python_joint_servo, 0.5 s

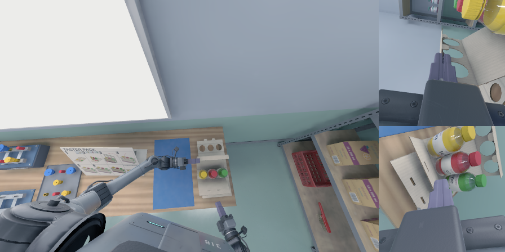R joints 1 55 -116 107 69 -5 -43, 106 -184 150, 68 44 -58, 64 2 77, 0. L joints -6 22 -38 76 -35 35 -99, 306 -15 162, 34 -94 0, 4 1 -100, 1. Torso joints 683. Base. Head 15 69. Camera 214 15 970, 35 10 -93, 27 -96 0
right.servo_j([0.009, 0.951, -2.016, 1.872, 1.202, -0.090, -0.758])
right.gripper.move(0.000)
left.servo_j([-0.113, 0.391, -0.666, 1.325, -0.605, 0.613, -1.728])
left.gripper.move(0.001)
torso.move(0.683)
base.move(0.000, 0.000, 0.000)
head.move(0.269, 1.201)

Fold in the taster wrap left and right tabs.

right.servo_j([-0.004, 0.832, -1.964, 1.601, 1.140, -0.053, -0.677])
left.servo_j([-0.082, 0.337, -0.547, 1.253, -0.757, 0.588, -1.271])
left.gripper.move(0.000)
head.move(0.271, 1.200)
